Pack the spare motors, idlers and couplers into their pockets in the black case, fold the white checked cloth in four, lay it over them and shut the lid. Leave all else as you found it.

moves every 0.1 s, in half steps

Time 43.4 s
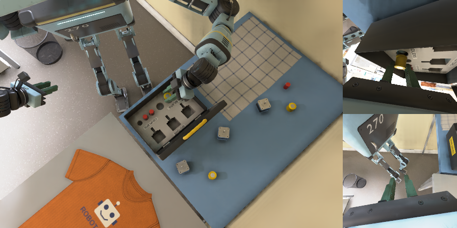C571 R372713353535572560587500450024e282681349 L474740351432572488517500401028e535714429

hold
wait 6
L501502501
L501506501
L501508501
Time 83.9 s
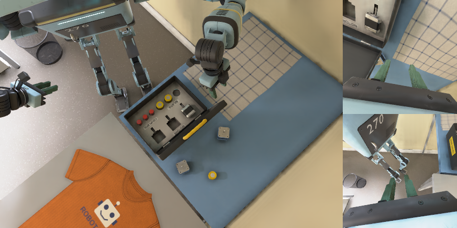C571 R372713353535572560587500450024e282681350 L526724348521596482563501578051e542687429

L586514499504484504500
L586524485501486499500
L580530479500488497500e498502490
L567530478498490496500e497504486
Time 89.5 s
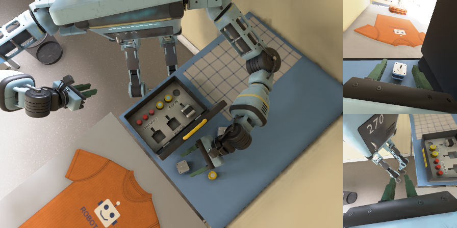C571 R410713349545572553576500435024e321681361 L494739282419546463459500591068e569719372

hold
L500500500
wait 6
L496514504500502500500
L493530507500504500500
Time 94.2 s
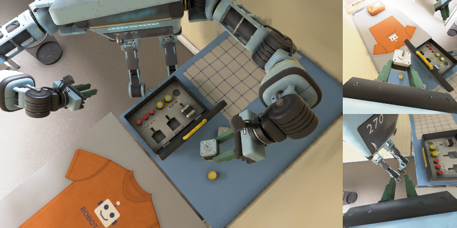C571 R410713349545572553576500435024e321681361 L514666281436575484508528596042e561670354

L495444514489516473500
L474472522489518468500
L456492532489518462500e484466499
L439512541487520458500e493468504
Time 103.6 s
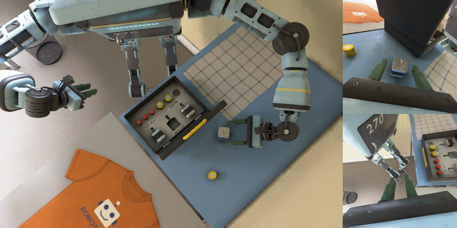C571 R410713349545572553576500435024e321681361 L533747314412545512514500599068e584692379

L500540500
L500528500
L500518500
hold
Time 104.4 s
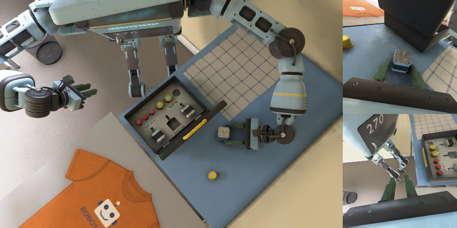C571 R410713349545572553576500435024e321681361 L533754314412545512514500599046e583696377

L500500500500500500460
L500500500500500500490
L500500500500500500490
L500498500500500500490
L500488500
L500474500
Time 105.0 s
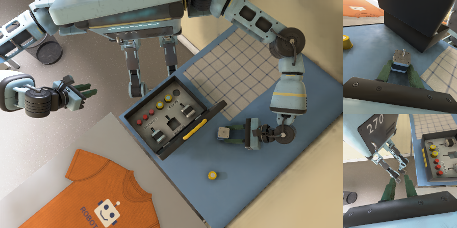C571 R410713349545572553576500435024e321681361 L533753314412545512514500599042e583695377

L500456500
L500444500e512470511
L500462500
L500486500
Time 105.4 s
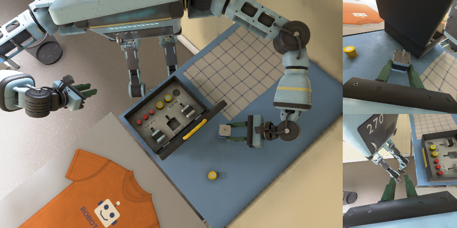C571 R410713349545572553576500435024e321680361 L533744314412546512514500599042e585691379

hold
hold
L508468527498506484500
L516438556496514466500
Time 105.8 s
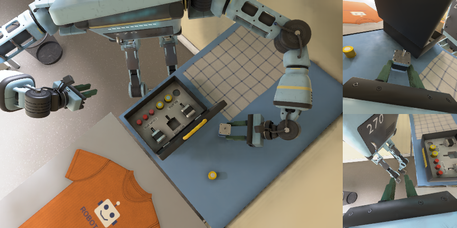C571 R410713348545572553576500435024e321681361 L534741316414550514516500599042e587688381

L519424567495518459500
L520426569496518458500
L522426567496518458500
L522426567497518459500
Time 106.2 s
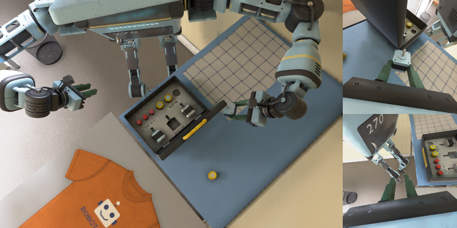C571 R410713349545572553576500435024e321680361 L538725331437575521528497596042e593677394

L520426566497518459500
L514428560495518459500e503466523
L500440547492518459500
L482454530489520462500
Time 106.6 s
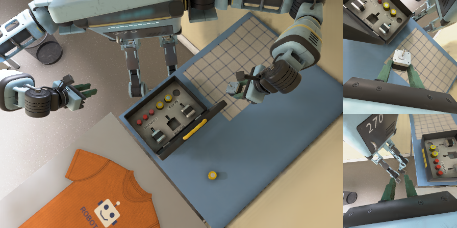C571 R410713349545572553576500435024e321680362 L541712343463590524538491592042e594670399

L461472510485520466500
L440486490481520471500
L423500477478520474500e464464430
L411508466475520477500e452460419
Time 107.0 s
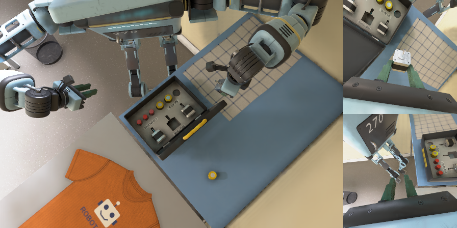C571 R410713349545572553576500435024e321680361 L531707344490598515549491587042e589664388

L407510462472520477500e441460414
L407510462472520477500e427458412
L406512463474520478500
L404510462474522478500
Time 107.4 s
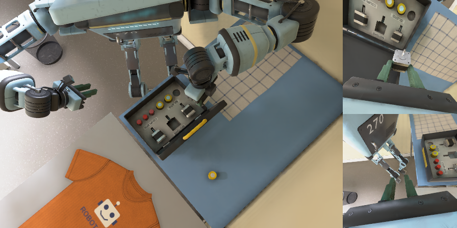C571 R410713349545572553576500435024e321681361 L508711334512599492563498578042e573655368

L407510462472520477500
L410512462474520478500e391472432
L421524467480518481500
L438540475483514484500
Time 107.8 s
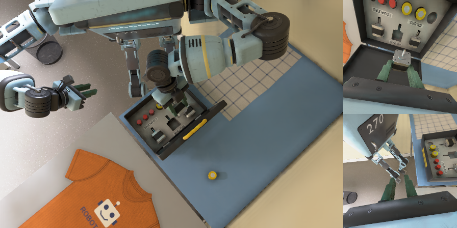C571 R410713349545572553576500435024e321680361 L489714326526592472574500568042e550650352

L463566484488508489500
L481582491
L496584496497502500500
L500576500
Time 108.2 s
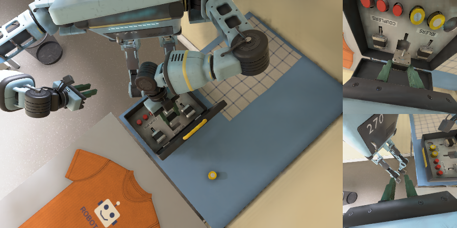C571 R410713349545572553576500435024e321680361 L484731324529589465576500564042e541658345

L501552501500500500500
L500524500
L500508500
hold
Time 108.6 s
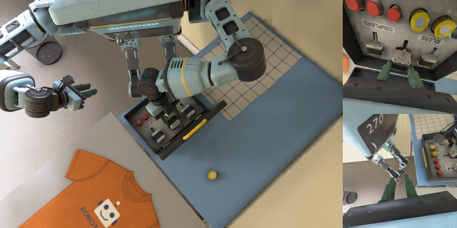C571 R410713349545572553576500435024e321680361 L483739324529589465576500564042e540663344

hold
hold
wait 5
L501502499501500499500
L503504500e497496500
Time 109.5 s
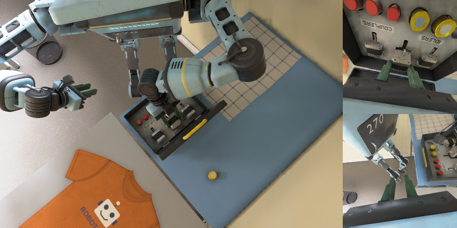C571 R410713349545572553576500435024e321680361 L484739324529589466576499564042e540663344

L501506501503498500500e497496500
L500506500
L500508500500500500500
L500512500
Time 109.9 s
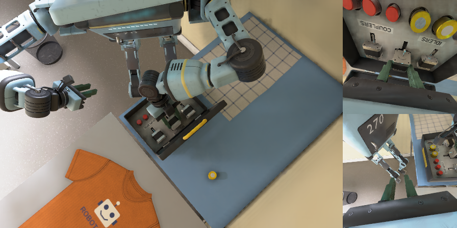C571 R410713349545572553576500435024e321681361 L484741324529590467576499565042e540663344

L499516501
L499518501
L500518500
L500516500
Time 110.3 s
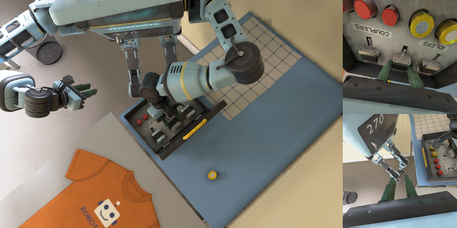C571 R410713349545572553576500435024e321681361 L484745324529590467576499565042e539666343

L500512500
L500506500
L500502500
hold
hold
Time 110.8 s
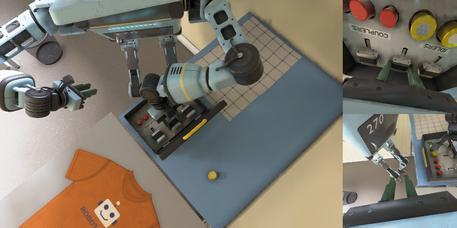C571 R410713349545572553576500435024e321681361 L484747324529590467576499565042e539667343

L500502500500500500515
L500502500500500500508
hold
hold
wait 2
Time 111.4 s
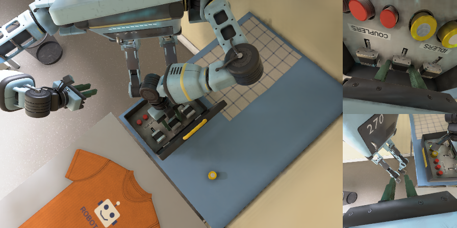C571 R410713349545572553576500435024e321681361 L484747324529590467576499565050e539667343

L500482500
L499460501
L499430501
L500406500
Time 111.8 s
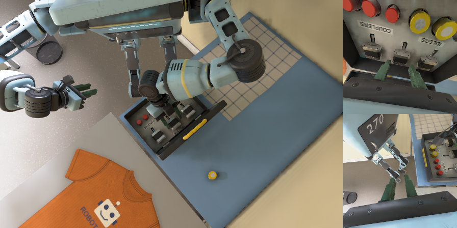C571 R410713349545572553576500435024e321681361 L484738324529590467576499565050e540662344

L503398497
L504398493500496503500e518440525
L507402481499492507500
L509404470497488511500
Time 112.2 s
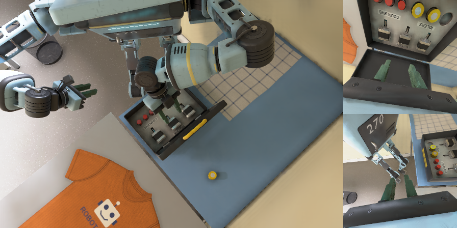C571 R410713349545572553576500435024e321681361 L485716322528590467574502567050e544650349

L514410459498484517500
L518414449496480521506
L521416443495478523500
L522416441495476523500
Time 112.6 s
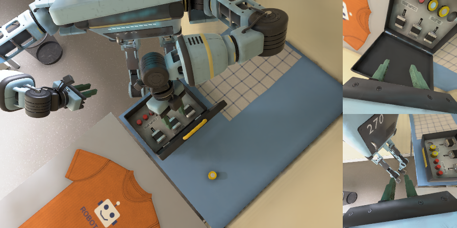C571 R410713349545572553576500435024e321681361 L488696311519593468562514577056e551646355

L521416440495476523500e509478517
L521416440495476523500
L521416440494476521500
L521420440494476521500
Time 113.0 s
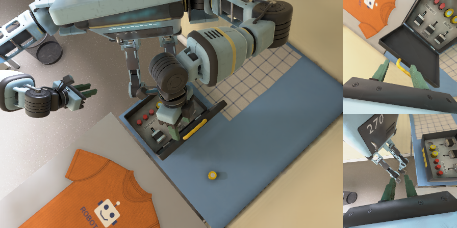C571 R410713349545572553576500435024e321681361 L492680299510594467546525585056e552642357

L521432443495476523500
L523450447496474524500
L526482455499472521500
L529514461502468521500
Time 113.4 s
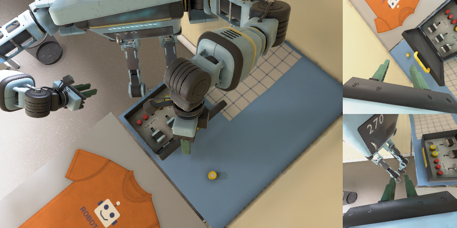C571 R410713349545572553576500435024e321681361 L498667286499594466520534592056e550641357

L532550469506466522500
L533576476510464521500
L535592481512462519500e528540496
L533598482512462519500
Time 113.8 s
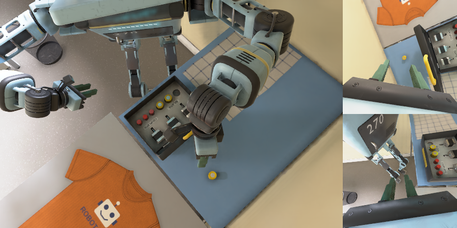C571 R410713349545572553576500435024e321681361 L505682280493596472488528595056e555649355

L533598482510462521500
L533600482510462521500
L533598482512462522500
L533598482513462521500
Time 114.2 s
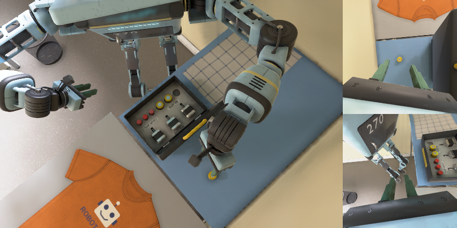C571 R410713349545572553576500435024e321681361 L513704276484596477457514589056e561661355

L531598482512466519500
L528600485509470517500
L519600488506478511500
L513600493503488506500e503544497
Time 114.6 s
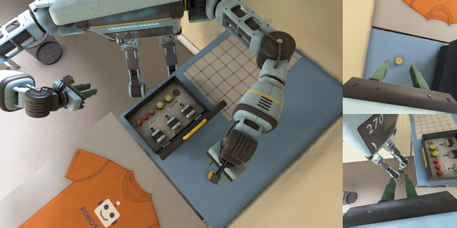C571 R410713349545572553576500435024e321681361 L518726273477595480437501578056e563673354

L506594497500494503500e501538499
L500580500
L500552500500500500500
L500530500
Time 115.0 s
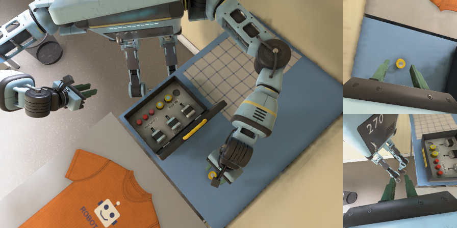C571 R410713349545572553576500435024e321680361 L519743273476595480435500576056e563681354

hold
L500502500
hold
hold
L499514504
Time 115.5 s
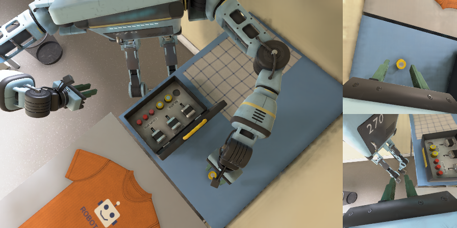C571 R410713349545572553576500435024e321680361 L519744273477595480435500576056e563681354

L497528509
L499538507
L500536503
L500530503
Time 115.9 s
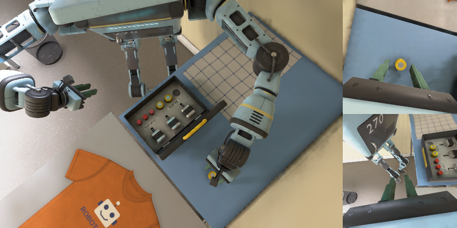C571 R410713349545572553576500435024e321680361 L519752274477595480435500576056e563685354

L500520500
hold
L500502500
L500500500500500500460
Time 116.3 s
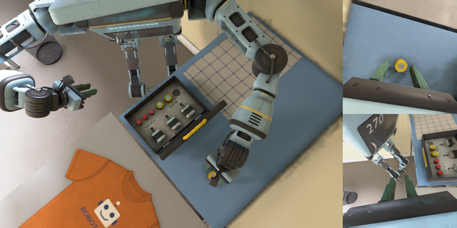C571 R410713349545572553576500435024e321680361 L519754274477595480435500576056e563686354

L500500500500500500460
L500500500500500500460
L500500500500500500467
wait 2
L500498500
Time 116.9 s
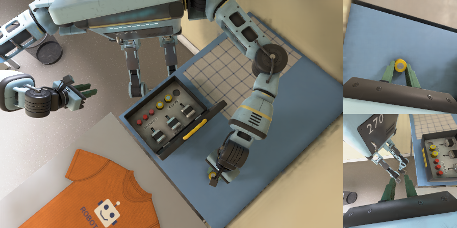C571 R410713349545572553576500435024e321680361 L519754274477595480435500576028e563686354

L500488500
L500474500
L500456500
L500448500
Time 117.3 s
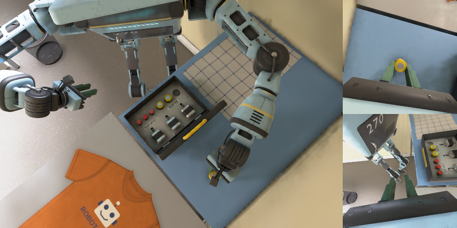C571 R410713349545572553576500435024e321680361 L519749274477595480435500576028e563684355

L499464501
hold
L500500500
hold
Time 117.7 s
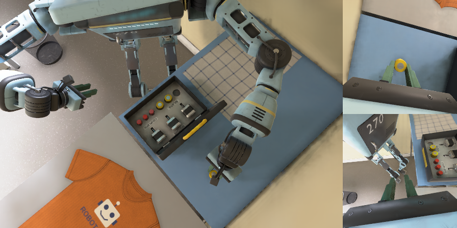C571 R410713349545572553576500435024e321680361 L519744274477595480435500576028e564681355

L500494500
L500468503500502500500
L502440507499506501500
L505420524494520503500e530462526
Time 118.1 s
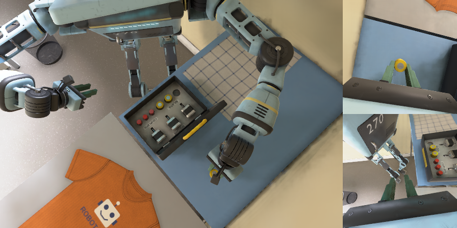C571 R410713349545572553576500435024e321680361 L519737275476595480436500577028e565679356

L508412544490534505500
L511408552487540507500
L511406555487542507500
L511406555489542506500
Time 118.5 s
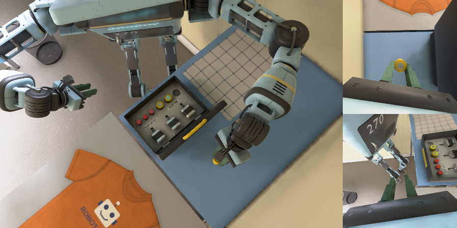C571 R410713349545572553576500435024e321681361 L521717285466592479460506592028e575672365

L510408553489542506500
L509408555487542507500
L510406556487544507500e522478535
L512408558487544507500e519478532
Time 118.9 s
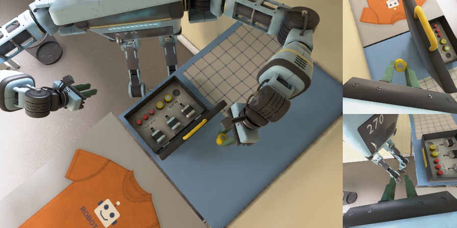C571 R410713349545572553576500435024e321681361 L523696298456588483491515598028e581668374

L510408556487542507500e515478528
L510408556489542506500
L510412556487544505500
L503434555489544503500
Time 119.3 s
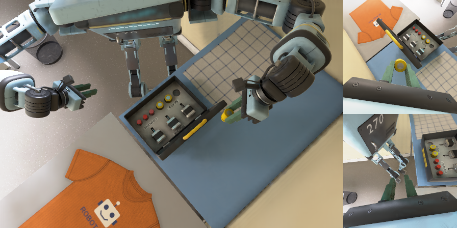C571 R410713349545572553576500435024e321681361 L526676310447584490521525594028e584663379

L493458554493544502500
L483490553494546497500
L472518550494546495500
L462548549497546492500
